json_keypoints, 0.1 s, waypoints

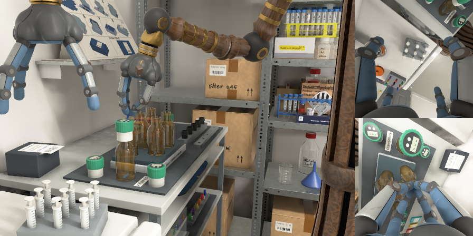R 558 89 197, 28 12 -95, 93 -30 24, 5, tips 0 -11 179, 12 0 180, 0 13 179, -13 0 180. L 476 452 291, 0 0 -100, -1 -100 0, 195, tips 0 110 179, 110 0 179, 0 -110 179, -110 0 179. Base. Camera -71 910 398, 48 -85 -22, -87 -49 1
{"right": {"points": [524.4, 74.0, 310.9, 546.8, 92.4, 193.8, 569.5, 85.2, 199.6], "thumb": [0.0, -11.3, 179.2], "index": [11.7, -0.2, 179.6], "middle": [-0.4, 12.9, 179.3], "ring": [-12.7, 0.0, 179.6]}, "left": {"points": [476.4, 451.8, 411.0, 475.1, 344.0, 291.1, 477.2, 559.4, 290.9], "thumb": [0.0, 109.7, 178.8], "index": [109.8, 0.0, 178.8], "middle": [0.0, -109.8, 178.8], "ring": [-109.8, 0.0, 178.8]}, "base": [0.0, 0.0, 0.000]}

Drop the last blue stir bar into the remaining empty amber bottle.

{"right": {"points": [525.9, 74.1, 306.8, 543.5, 93.7, 188.6, 574.1, 83.7, 196.1], "thumb": [0.0, -16.6, 178.1], "index": [17.1, -0.3, 178.5], "middle": [-0.4, 17.8, 178.2], "ring": [-17.7, 0.0, 178.6]}, "left": {"points": [476.1, 450.8, 411.4, 476.0, 343.2, 291.3, 476.0, 558.6, 291.4]}, "base": [-0.5, -0.2, 0.000]}
